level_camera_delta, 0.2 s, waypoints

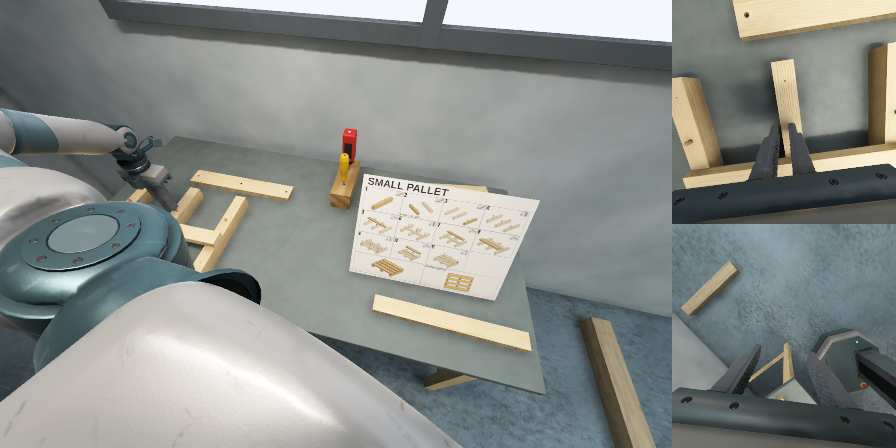R 655 454 -104, 0 100 1, -88 0 -48, 76. L -554 660 563, 1 100 1, 97 0 -24, 16. Base. Head 37 54. Camera 730, 0 81 59, 100 0 0

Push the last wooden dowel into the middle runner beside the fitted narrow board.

R498498502500500500500 L502491498499501501501 B500500500
